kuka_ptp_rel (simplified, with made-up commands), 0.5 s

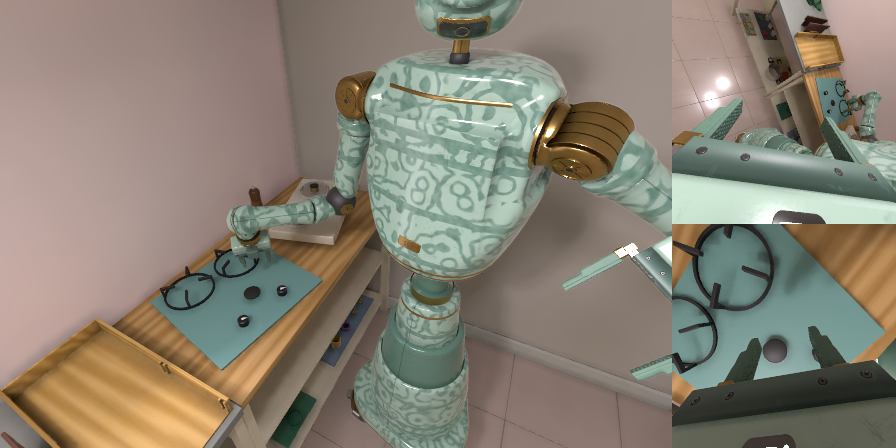R joints 3 8 23 96 35 -127 -40, 304 -459 116, -14 -25 -96, -87 50 0, 66. L joints -35 45 67 140 -108 105 -27, 260 369 463, 53 -52 -67, -31 -85 41, 110. Torso joints 493. Base. Camera 686 335 842, -56 -59 -58, -70 71 -6

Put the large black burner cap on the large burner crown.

R: PTP_REL {A1 7.54, A2 3.10, A3 -10.35, A4 -20.52, A5 -6.64, A6 16.68, A7 1.42}
L: PTP_REL {A1 -0.04, A2 -0.07, A3 0.10, A4 0.04, A5 0.03, A6 0.05, A7 -0.05}
